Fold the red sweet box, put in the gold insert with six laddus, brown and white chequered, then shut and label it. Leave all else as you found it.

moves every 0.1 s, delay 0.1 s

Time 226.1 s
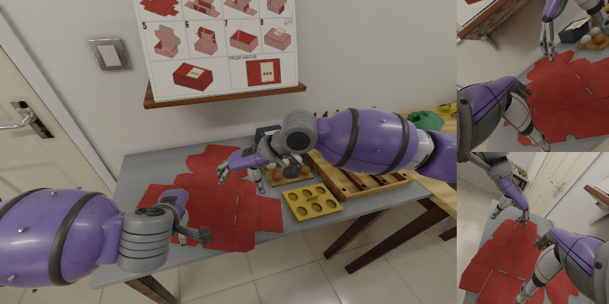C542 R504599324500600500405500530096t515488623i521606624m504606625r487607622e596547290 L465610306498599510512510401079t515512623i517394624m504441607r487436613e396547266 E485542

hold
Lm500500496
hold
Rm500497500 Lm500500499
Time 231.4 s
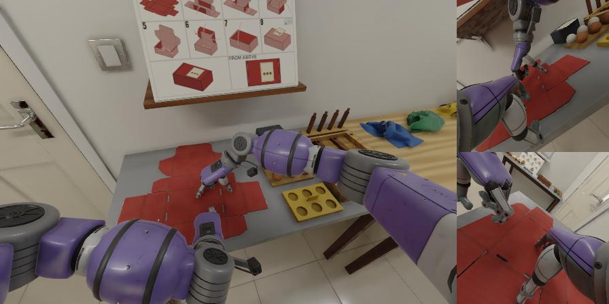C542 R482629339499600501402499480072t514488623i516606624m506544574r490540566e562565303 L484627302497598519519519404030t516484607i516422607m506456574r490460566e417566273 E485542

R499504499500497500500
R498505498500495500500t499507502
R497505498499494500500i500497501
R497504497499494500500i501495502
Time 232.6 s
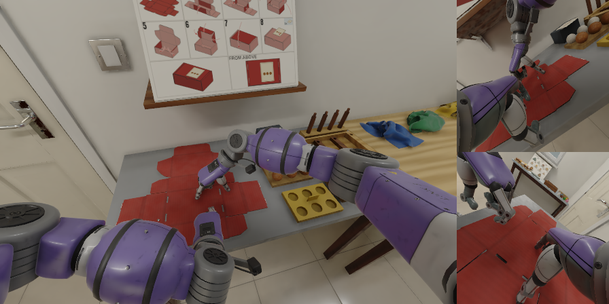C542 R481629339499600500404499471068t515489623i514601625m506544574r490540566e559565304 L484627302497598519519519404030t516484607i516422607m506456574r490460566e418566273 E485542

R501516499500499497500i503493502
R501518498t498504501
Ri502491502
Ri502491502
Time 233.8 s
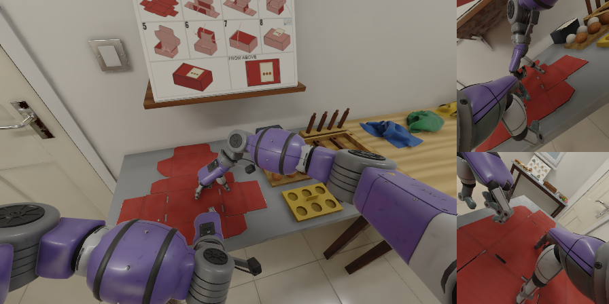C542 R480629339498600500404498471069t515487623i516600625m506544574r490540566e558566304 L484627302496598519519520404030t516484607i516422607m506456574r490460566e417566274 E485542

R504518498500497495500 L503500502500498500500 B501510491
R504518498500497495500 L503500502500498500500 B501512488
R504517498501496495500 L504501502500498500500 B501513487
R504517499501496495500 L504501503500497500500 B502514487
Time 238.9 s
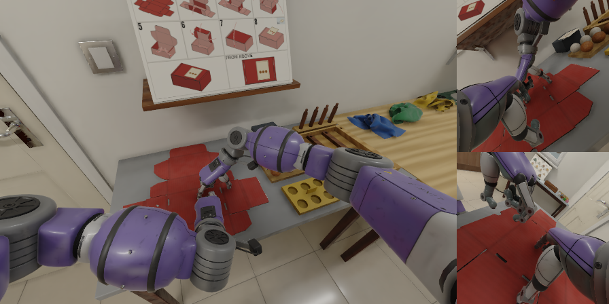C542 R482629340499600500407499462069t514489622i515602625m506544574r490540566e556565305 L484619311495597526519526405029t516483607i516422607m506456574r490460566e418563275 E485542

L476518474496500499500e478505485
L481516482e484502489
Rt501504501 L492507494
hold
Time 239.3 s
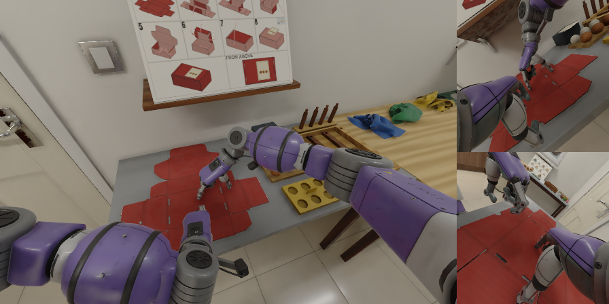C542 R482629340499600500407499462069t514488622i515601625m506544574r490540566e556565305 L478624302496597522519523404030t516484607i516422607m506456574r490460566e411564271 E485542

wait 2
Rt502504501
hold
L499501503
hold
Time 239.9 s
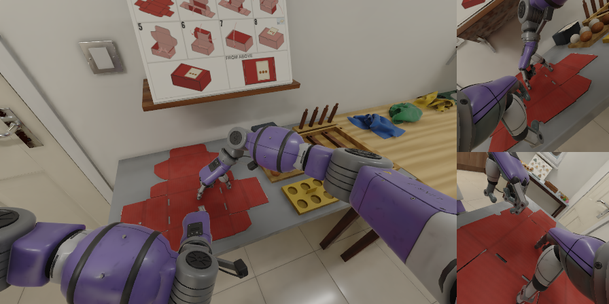C542 R482629340499600500408499462069t515489623i515601625m506544574r490540566e556565305 L478624302496597522519522404030t516484607i516422607m506456574r490460566e411565271 E485542

hold
hold
hold
L508508504496499499500
Rt502503500 L517515507494499499500
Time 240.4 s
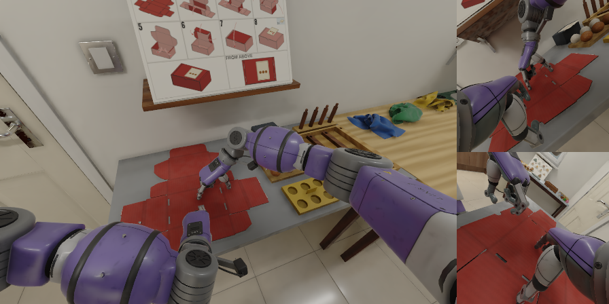C542 R482629340499600500408499462069t515489623i515601625m506544574r490540566e556565305 L478625303496598521519522404030t516484607i516422607m506456574r490460566e411564271 E485542

L520518508493499499500
L518516507494499498500
Ri503490503 L511510504496499499500
Rt503504502
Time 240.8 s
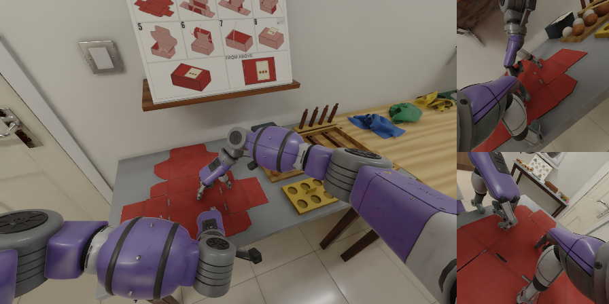C542 R482629340499600500408499462069t515488622i515601625m506544574r490540566e556565305 L486632305497599512522512403030t516484607i516422607m506456574r490460566e418569272 E485542

hold
hold
Rt502504501
Ri502492501 L499501502
Rt502503500i502493501 L499502504501500500500e500497502
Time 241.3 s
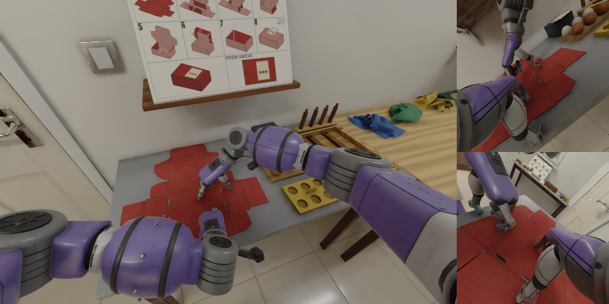C542 R482629340498600500408499462069t515488623i516600625m506544574r490540566e556565305 L486632305497599511522512403030t516484607i516422607m506456574r490460566e419569273 E485542

L499503506502500500500
L498502506
Ri502491503 L498501506
Rt502504501i502490503 L498501506
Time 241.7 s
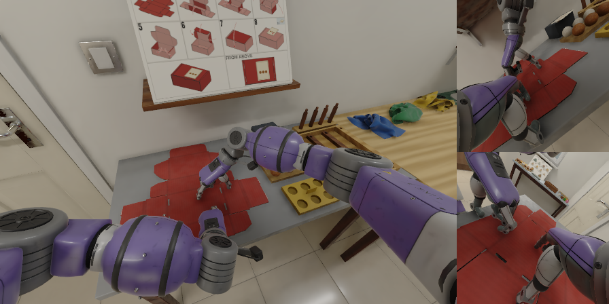C542 R482629340499600500408499462069t515489622i516602624m506544574r490540566e556565305 L486632306497599513522514403030t516484607i516422607m506456574r490460566e419569273 E485542

Rt502503501 L499501505
hold
hold
Lt500499499
hold
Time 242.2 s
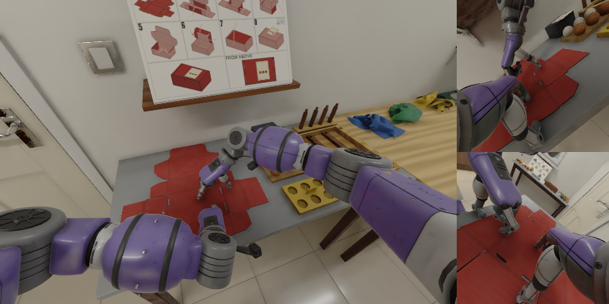C542 R482629340499600500408499462069t515489623i515601625m506544574r490540566e556565305 L485632308497599513522513403031t516485607i516422607m506456574r490460566e419568273 E485542

Ri502492502
Rt503503500 Lt500498499
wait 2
Rt504504501 L498501506
Ri502492502 L497500508
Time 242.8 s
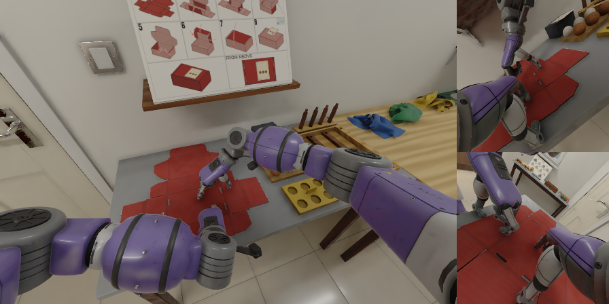C542 R482629340499600500408499462069t515489622i515601625m506544574r490540566e556565305 L486632308497599513521513403031t516485607i516422607m506456574r490460566e419568273 E485542

Ri503492502 L497496508502500500500
R502518497 L498492507504500501500t500497499
Ri503493502 L498488507505499501500t500495498
L498486508506499501500
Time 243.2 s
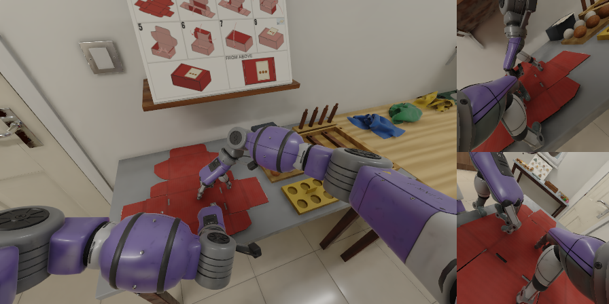C542 R482629340499600501408499462069t515489622i515601625m506544574r490540566e556565305 L485630308496599516521516403033t516487608i516422607m506456574r490460566e419568274 E485542

L497484511506499501500t500494497e500491505
L496484513505500501500
Ri503492502 L496485515505500501500t499493496
Ri503492502 L496487514505499501500t499493495
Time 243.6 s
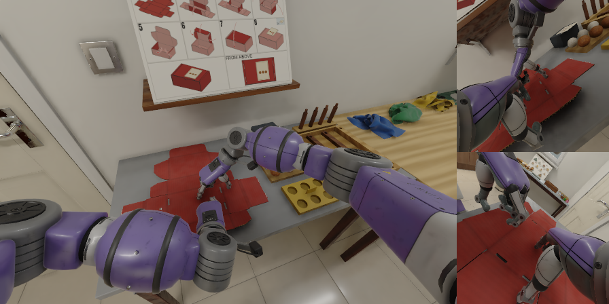C542 R482629341499600501408499462069t514489622i515602625m506544574r490540566e556565305 L485624310495597522520522405033t517487608i516422607m506456574r490460566e418565275 E485542

L498488506t499492496
L497493495500499500500
Rt504503500i503492502 L487507481497500500500t500501500e488502494
L477518474496500500500t500505502e479504487
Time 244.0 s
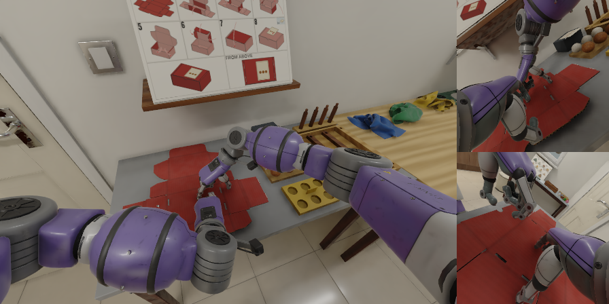C542 R482629340499600500408499462069t516489622i516602625m506544574r490540566e556565305 L484619309495597524521525405024t516478605i516422607m506456574r490460566e418564275 E485542

Rt503503501i502491502 L482515483e484504489
Ri502490502 L493506494499500499500
R503517496t503504501 L499501500
Ri502491502
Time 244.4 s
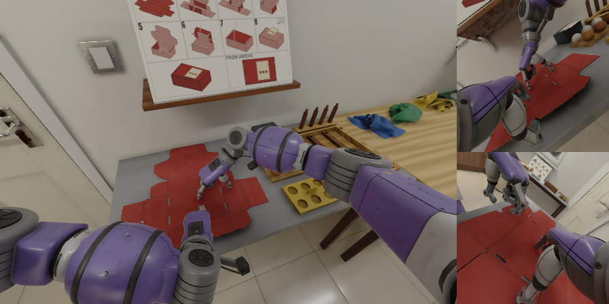C542 R481629340498600500408498462069t515488622i515600625m506544574r490540566e556565305 L478624302496598522521522405029t516483607i516422607m506456574r490460566e412565271 E485542

hold
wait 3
L493507500498500500500
L486514498495500499500
L483517497494500498500
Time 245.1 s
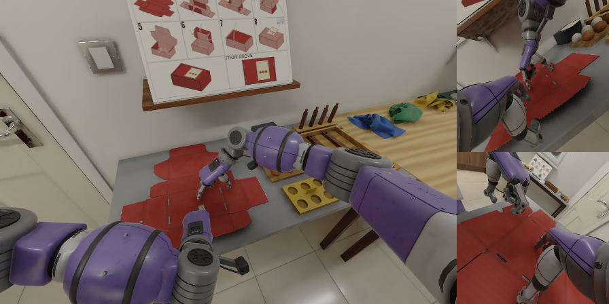C542 R482629340499600500408499462069t515489622i515602625m506544574r490540566e556565305 L477625302495598521521521405029t516483607i516422607m506456574r490460566e411565270 E485542

L484516497494499499500
L488513499495499499500e491497495
L493508503497500499500
L497503506
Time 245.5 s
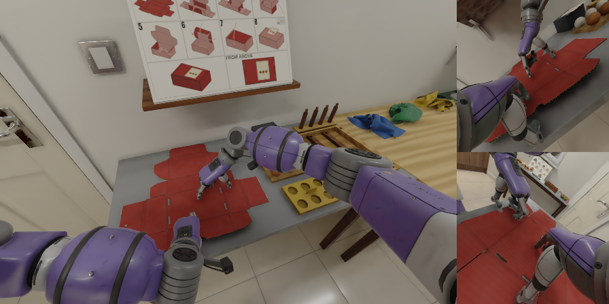C542 R482629340499600501408499462069t515489622i515602625m506544574r490540566e556565305 L471632301497599512522513403029t516483607i516422607m506456574r490460566e405565267 E485542

L498502507
L498501508t500501500
L498500507
L498498504502500500500
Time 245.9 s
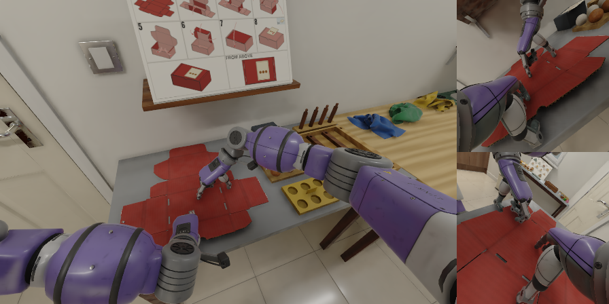C542 R482629340499600500408499462069t515489622i515602625m506544574r490540566e556565305 L469632303497599511522512403030t516484607i516422607m506456574r490460566e405564267 E485542

L499496502504500501500
L500494501506500502500
L500493500508500502500
L500493500509500502500
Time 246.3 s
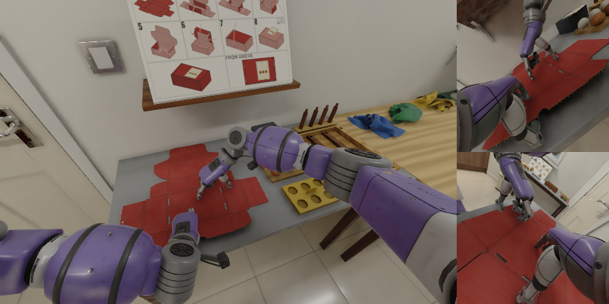C542 R482629340499600500408499462069t515489622i515602625m506544574r490540566e556565305 L469630304496598517522518404030t516484607i516422607m506456574r490460566e405564267 E485542

L500492501509500502500e503501502
L499490502509500502500e503499503
L499487503509500502500t501500500
Ri503490503 L499485505510500502500
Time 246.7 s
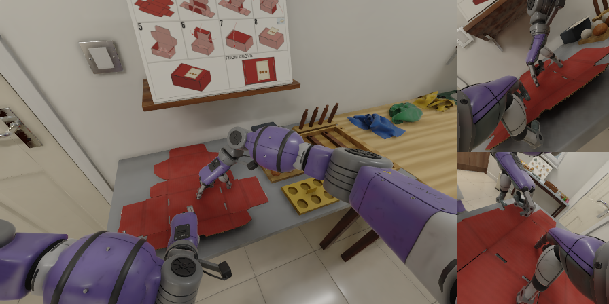C542 R482629340499600500408499462069t515489622i515602625m506544574r490540566e556565305 L469626304493595530521531407030t516484607i516422607m506456574r490460566e406565267 E485542

L498485507510500502500
L496487510507500502500t500498499
L494489513504500501500
Ri503490502 L491490517e494487502
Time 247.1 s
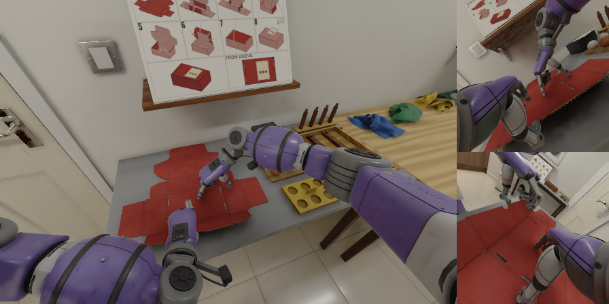C542 R482629340499600501408499462068t515489622i515601625m506544574r490540566e556565305 L468620307491590542520543412031t517485607i516422607m506456574r490460566e406564268 E485542

L489493520t499498499e493486502
R503518496 L487497522499499500500t498498499e492487500
L485500524498499500500t497499500
L485502525
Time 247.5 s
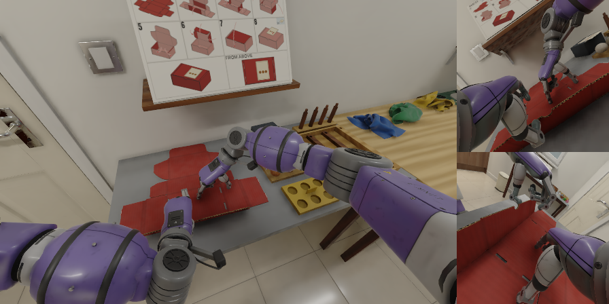C542 R482629340499600501407499462069t515489622i515602625m506544574r490540566e556565305 L465616313491590543520544413030t518484607i516422607m506456574r490460566e403559268 E485542

L486504524t497499500
L486508522499500500500
L487510519498500500500e496495499
L489512516t498500500e498496500
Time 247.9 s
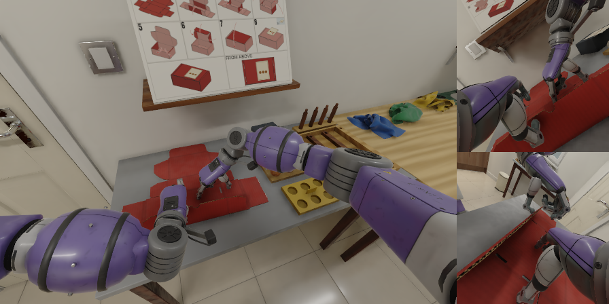C542 R482629340499600501407499462069t515489622i515602625m506544574r490540566e556565305 L460617323490590542520543412029t516483607i516422607m506456574r490460566e400556267 E485542

L491512513
L495505506t498501500
L498498499
L498493496
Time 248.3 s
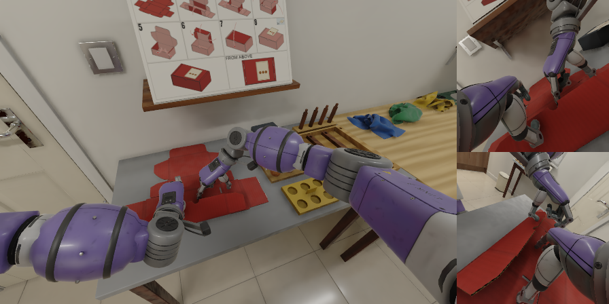C542 R482629340499600501408499462069t515489622i515602625m506544574r490540566e556565305 L457620327490591541520542412029t516483607i516422607m506456574r490460566e400556267 E485542

L497491495499501500500
L495491495494505499500
L494492495489510499500e482475492
L492492493487513499500t501500500
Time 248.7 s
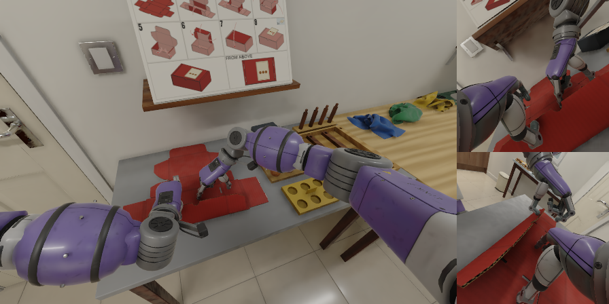C542 R482629340499600501407499462069t515489622i515602625m506544574r490540566e556565305 L456616324492592539518539410030t514484607i516422607m506456574r490460566e397553265 E485542

L492493491487514499500
L493496490488514499500
L493497489490515499500t501500500
L493498487492517500500e485479484
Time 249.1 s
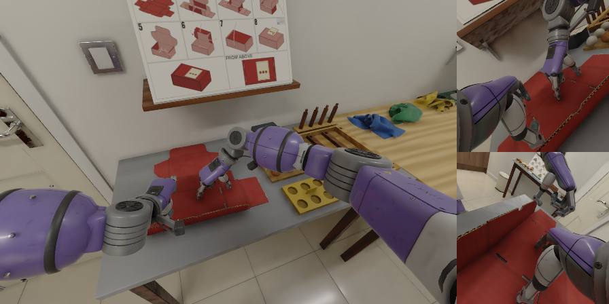C542 R482629340499600501408499462069t515489622i515602625m506544574r490540566e556565305 L454613319499597522499522403030t515484607i516422607m506456574r490460566e389542260 E485542

L493500487494517500500e487482484
L493501487495517500500e488486483
L492501487497517500500e489486483
L492501488499518499500e488492480
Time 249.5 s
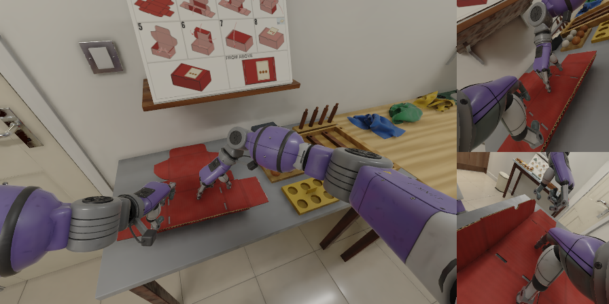C542 R482629340499600501408499462069t515489622i515602625m506544574r490540566e556565305 L451613313503599513474513404030t516484607i516422607m506456574r490460566e383534253 E485542

L492501489501518498500e487496477
L491501490503517498500e489498478
L490501492504516497500
L491501493505516496500
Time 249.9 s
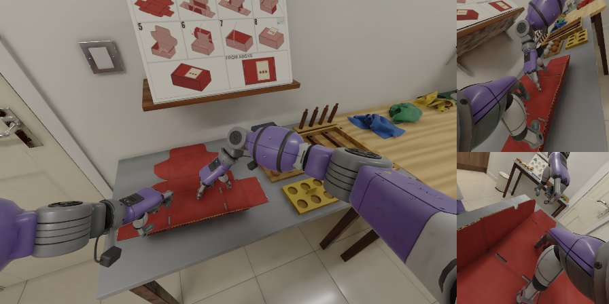C542 R482629340499600501408499462069t515489622i515602625m506544574r490540566e556565305 L448613307508599514450516415030t516484607i516422607m506456574r490460566e378532244 E485542

L492501493505515496500
L494501496503509498500
hold
hold
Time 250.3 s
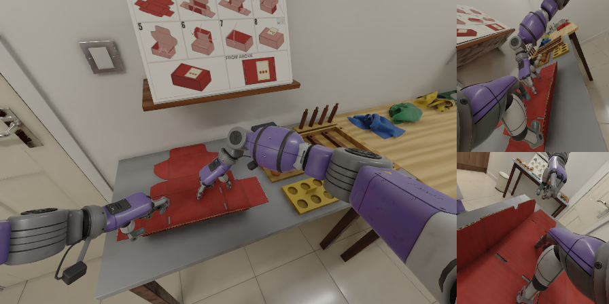C542 R482629340499600501408499462069t515489622i515602625m506544574r490540566e556565305 L445613304515597518435524428030t516484607i516422607m506456574r490460566e376530238 E485542

hold
hold
L500502494502503498500
L500506488504506495500
L500517491504505494500
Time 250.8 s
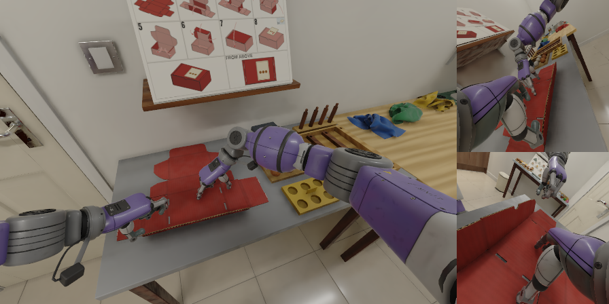C542 R482629340499600501408499462069t515489622i515602625m506544574r490540566e556565305 L445613303517597519434525429030t516484607i516422607m506456574r490460566e375531236 E485542

L500527498504502495500
L500521508503501497500
L499508516501502499500
L498500523500503500500
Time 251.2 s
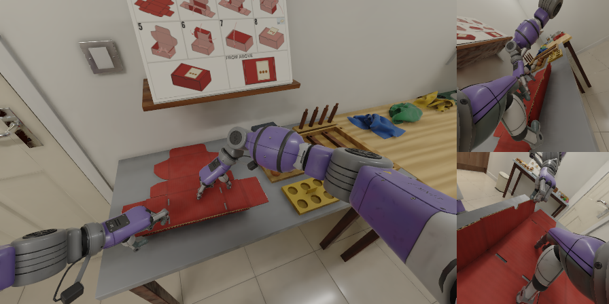C542 R482629340499600501408499462069t515489622i515602625m506544574r490540566e556565305 L446621302524594523432534434030t516484607i516422607m506456574r490460566e375542232 E485542

L497499526500504500500
L500498527500505500500
L505498526500506500500
L513498523500508500500
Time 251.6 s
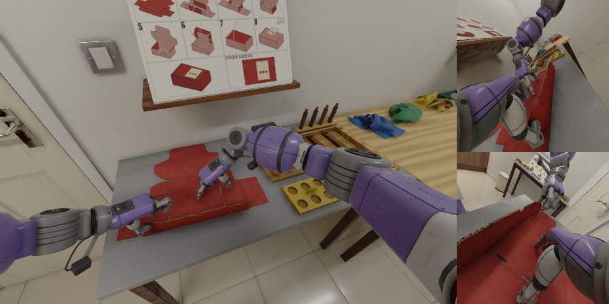C542 R482629340499600501408499462069t515489622i515602625m506544574r490540566e556565305 L445620312526594522429534439030t516484607i516422607m506456574r490460566e378539242 E485542

L518499518500509500500
L522500512500509500500
L525500508500509500500
L526501501500509500500
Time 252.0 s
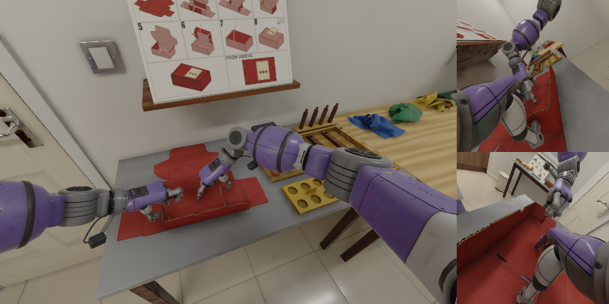C542 R482629340499600501408499462069t515489622i515602625m506544574r490540566e556565305 L453619319529594519421534449030t516485607i516422607m506456574r490460566e384537254 E485542

L525503495500509500500
L522504490499508500500t500499500
L516502491499507500500
L500497504500506500500
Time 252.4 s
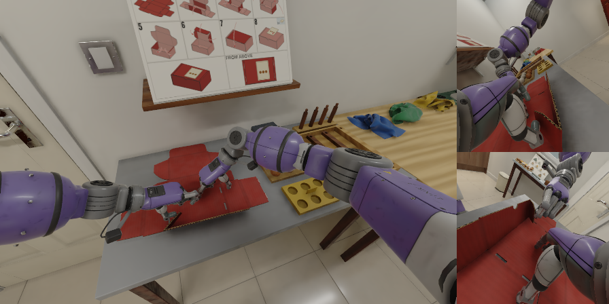C542 R482629340499600501408499462069t515489622i515602625m506544574r490540566e556565305 L463620317531594515415534459030t516484607i516422607m506456574r490460566e389536261 E485542

L482491517500505500500
L475480523499503502500
L475471525498501504500e505473505
R503518496 L470477528498501504500e503485502
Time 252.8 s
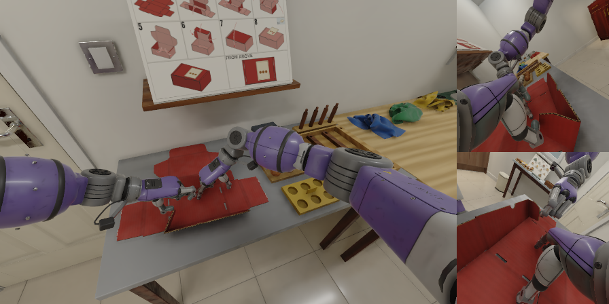C542 R482629340499600501408499462069t515489622i515602625m506544574r490540566e556565305 L459615322531594512412533466029t516484607i516422607m506456574r490460566e392530264 E485542

L463489531498501504500e502503502
L460496531499501503500e502514503
L459499530499501503500e505518506
L462508527500501506500e510518510
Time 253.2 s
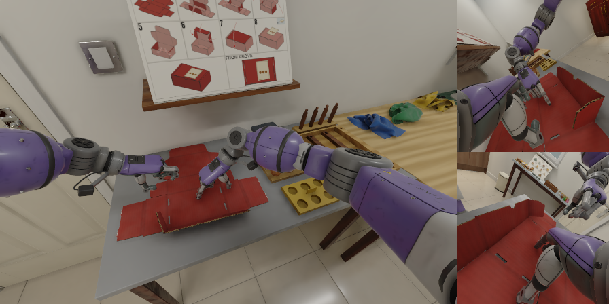C542 R482629340499600501408499462069t515489622i515602625m506544574r490540566e556565305 L444608334526596510410527466029t516484607i516422607m506456574r490460566e393530265 E485542

L468519522501500508500t500501500
L477534514503499511500
L487543506504498512500
L494541503503499509500
